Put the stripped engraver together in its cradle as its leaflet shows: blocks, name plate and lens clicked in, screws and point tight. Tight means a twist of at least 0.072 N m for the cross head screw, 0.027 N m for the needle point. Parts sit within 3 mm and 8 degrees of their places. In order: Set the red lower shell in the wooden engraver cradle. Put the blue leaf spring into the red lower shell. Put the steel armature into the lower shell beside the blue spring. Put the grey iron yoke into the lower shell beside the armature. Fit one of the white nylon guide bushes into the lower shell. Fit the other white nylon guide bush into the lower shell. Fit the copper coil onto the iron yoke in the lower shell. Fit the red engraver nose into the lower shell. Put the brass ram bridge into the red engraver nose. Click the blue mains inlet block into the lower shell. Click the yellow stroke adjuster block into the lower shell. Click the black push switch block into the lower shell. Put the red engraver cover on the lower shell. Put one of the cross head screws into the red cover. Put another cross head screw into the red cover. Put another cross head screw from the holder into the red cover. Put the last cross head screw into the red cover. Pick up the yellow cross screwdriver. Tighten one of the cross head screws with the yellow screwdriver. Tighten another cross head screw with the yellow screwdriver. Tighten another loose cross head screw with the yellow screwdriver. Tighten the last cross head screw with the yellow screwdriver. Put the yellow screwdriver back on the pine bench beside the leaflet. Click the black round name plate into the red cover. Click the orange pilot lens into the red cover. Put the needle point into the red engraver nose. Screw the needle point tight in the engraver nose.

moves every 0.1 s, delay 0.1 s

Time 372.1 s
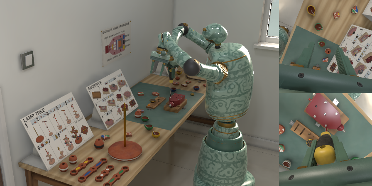C522 R561719847503600505563501422031e582652911 L531685763476596487404479520048e577658712

R500500501500444500500
R500500501500444500500
R500500500501445500500
R500500499501445500500e495517502
R500500499500445500500
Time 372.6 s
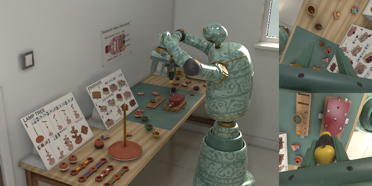C522 R561719847498600506599501515031e578663914 L531685763476596487404479520048e577658712

R500499500500445500500
R500500500500445500500e495529505
R500500499501444500500
R500500499501444500500
R500499499500445500500e497531500
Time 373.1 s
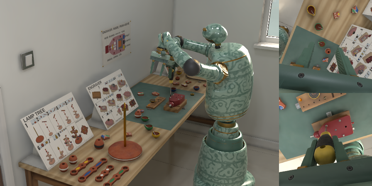C522 R560719847493600503536500593031e576677915 L531685763476596487404479520048e577658712

R501499500500445500500
R501500499500445500500
R501500499500445500500e500515500
R501500499500445500500e501506502
R501499500500445500500e501504501
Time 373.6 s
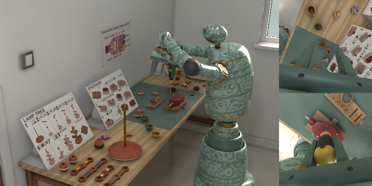C522 R560719847494600497446499584031e575688915 L531685763476596487404479520048e577658712

R501499500500445500500e501504502
R502500500500444500500e500502500
R502500500500444500500
R501499500500445500500
R501499500500445500500
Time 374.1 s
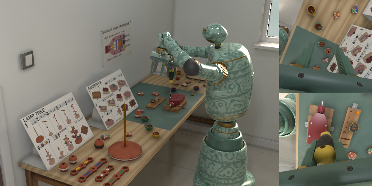C522 R561719847500600494401499485031e575693914 L531685763476596487404479520048e577658712

R501499500501448500500
R501500500501467500500
hold
hold
hold
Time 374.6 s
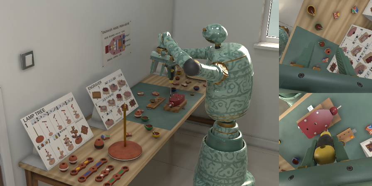C522 R561719847504600496427500431031e575696911 L531685763476596487404479520048e577658712

R501500501
R501502501
R501505500
R501507500
R501507500500502500500
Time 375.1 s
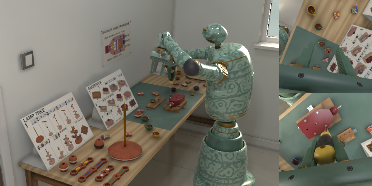C522 R561721847504600496427500432031e575698912 L531685763476596487404479520048e577658712

R501505500500507500500
R500504500500521500500
R500504500500539499500
R499504500500551499500
R499504500501556499500
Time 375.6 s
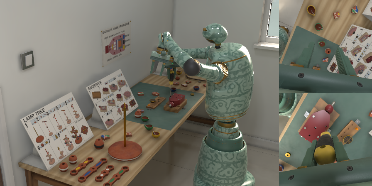C522 R561722847501600494403499477031e576694915 L531685763476596487404479520048e577658712

R499503501501556499500
R500503501501556499500
R500504501501557499500
R500504501501556499500
R500503501501556498500
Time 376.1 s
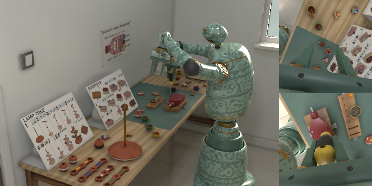C522 R560721847495600495431500573031e577681919 L531685763476596487404479520048e577658712

R501503501501556498500
R501503501501556498500
R502503501500556498500
R502504501500557498500
R502504500500557498500
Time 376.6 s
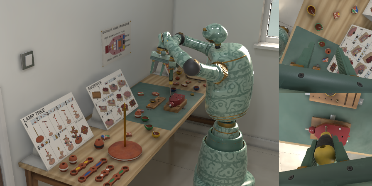C522 R560721848494600500518501598031e579668918 L531685763476596487404479520048e577658712

R502504500500556499500
R502503499500556499500
R502504499499556499500
R502504499499556499500
R502504499499557500500
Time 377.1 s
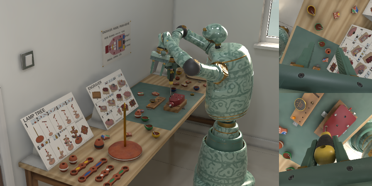C522 R560721848498600505594500534031e582653912 L531685763476596487404479520048e577658712

R501503499499557500500
R501503499499556500500
R501504499499556500500
R501504499499556501500
R500503499500557501500
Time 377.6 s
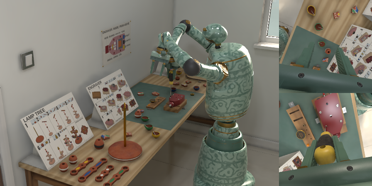C522 R561721847503600504577500436031e587641906 L531685763476596487404479520048e577658712

R500503499500557500500
R500503499500556501500
R500503499500556501500
R500503499500557501500
R499503499500557501500
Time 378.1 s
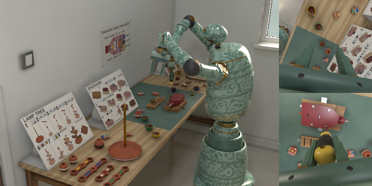C522 R561721847505600498472500404031e594630898 L531685763476596487404479520048e577658712

R499503499501556501500
R500503499501543501500
R500503500501522501500
hold
R499503501500501500500
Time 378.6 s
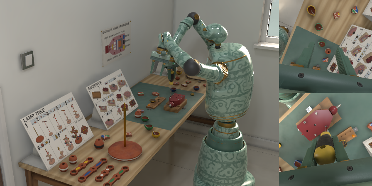C522 R561721846503600496423500437031e599625892 L531685763476596487404479520048e577658712

hold
hold
Re498502502
R500500501500498501500
R501495501500495501500e499502508
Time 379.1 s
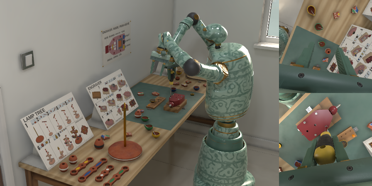C522 R561721846503600496423500436031e598626893 L531685763476596487404479520048e577658712

R501492500501481500500e491511520
R502494500501461500500e477529534
R500498501500449500500e470542538
R499500501500446500500
R500500501500446499500
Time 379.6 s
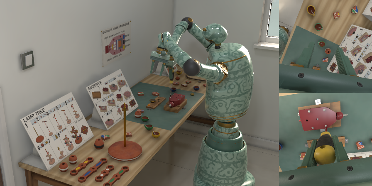C522 R561719847504600500484500401031e588640908 L530685763476596487404479520048e577658712

R501499500501445499500
R500499500501445500500
R500500501501445500500
R501500501500445500500
R501500500500444500500
